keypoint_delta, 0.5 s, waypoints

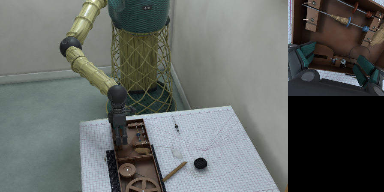R -104 1192 1213, 3 99 -13, 18 -13 -97, 112. Camera 1211, 0 62 79, 100 -1 0

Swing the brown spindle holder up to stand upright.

R501476495503503488501496498
